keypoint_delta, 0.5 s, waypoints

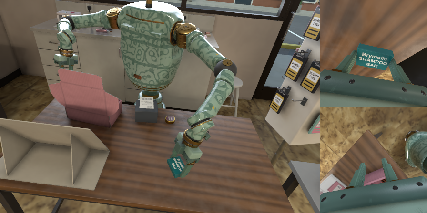R -487 535 1007, -12 98 -16, 55 20 81, 40. L 119 613 493, -24 97 -8, 36 1 -93, 79. Base. Camera 686, 5 57 82, 100 -8 0

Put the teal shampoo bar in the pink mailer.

R500500500 L485472523502500504501500493 B500500500
